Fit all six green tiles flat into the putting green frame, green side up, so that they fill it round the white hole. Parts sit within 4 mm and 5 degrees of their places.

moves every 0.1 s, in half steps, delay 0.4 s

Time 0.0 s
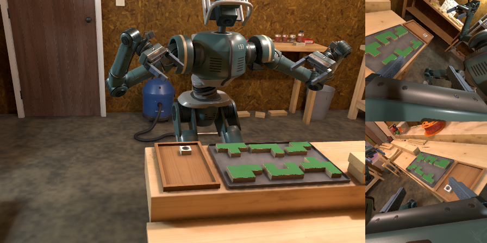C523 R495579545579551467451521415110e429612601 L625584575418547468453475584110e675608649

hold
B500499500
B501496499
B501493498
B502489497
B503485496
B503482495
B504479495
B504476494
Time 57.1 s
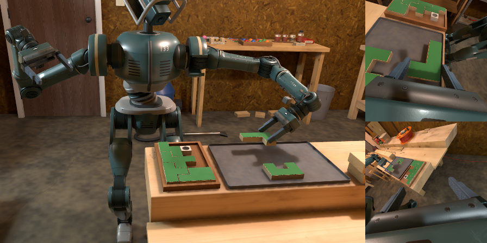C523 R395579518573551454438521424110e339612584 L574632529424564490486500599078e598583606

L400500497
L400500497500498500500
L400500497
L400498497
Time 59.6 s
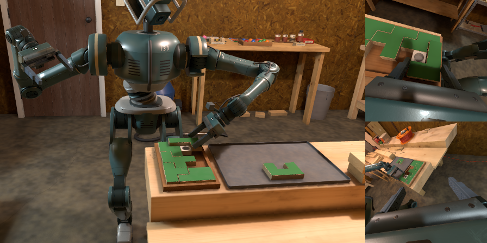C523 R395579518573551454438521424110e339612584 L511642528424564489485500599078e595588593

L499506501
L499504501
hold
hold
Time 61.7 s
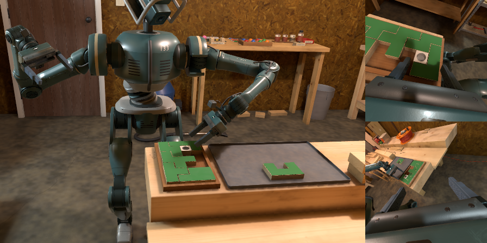C523 R395579518573551454438521424110e339612584 L514638526425564482477499597069e597585598

L566500464501460499500
L566500464501460499500
L569502464501460499500
L567502465501462499500
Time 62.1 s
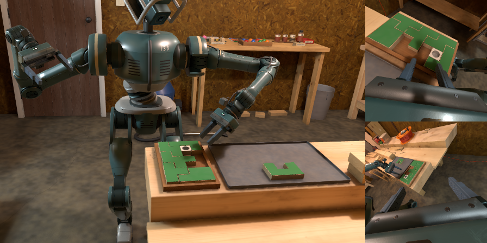C523 R395579518573551454438521424110e339612584 L529636518436566460447499585050e598583605

L567502465501462499500
L569500467503460497500
L569500467503460497500
L569500467501460499500
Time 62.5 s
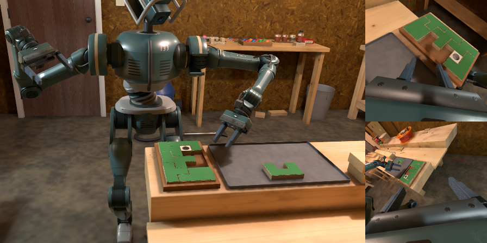C523 R395579518573551454438521424110e339612584 L541636511448567446427499568050e598581608

L566500467501460499500
L567500468501460499500
L569500469503460500500
L567502471503460500500e500498483
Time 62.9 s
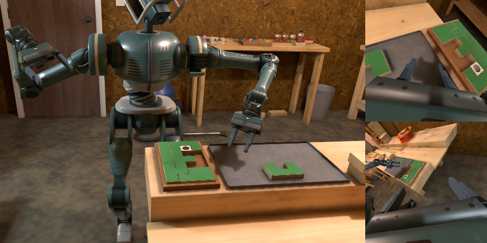C523 R395579518573551454438521424110e339612584 L556636503467568435411499545050e598581608

L560502472503460500500e498498479
L551510477501462499500e497502475
L541520484501466499500
L527524490500476500500
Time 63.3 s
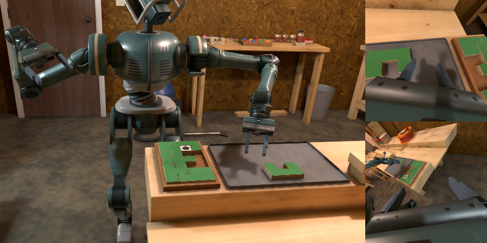C523 R395579518573551454438521424110e339612584 L570636496487570429401499517050e598581606

L515522496501484501500
L506514500
hold
hold
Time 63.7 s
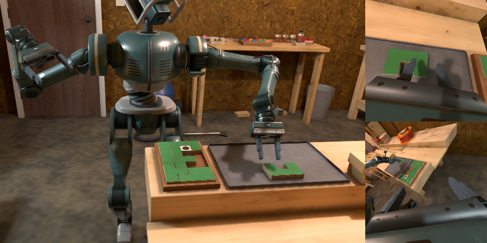C523 R395579518573551454438521424110e339612584 L580639492506570429400500491050e597582601

L499508501499500499500
L499514501499498499500
L499516501
L500514500
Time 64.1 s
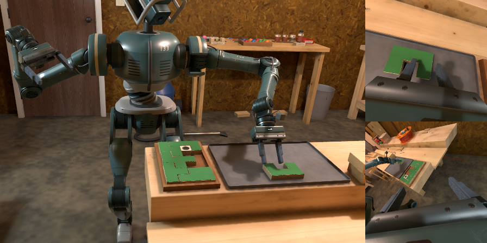C523 R395579518573551454438521424110e339612584 L582642492509571430401499486050e597583600

L500510500
L500508500
hold
hold
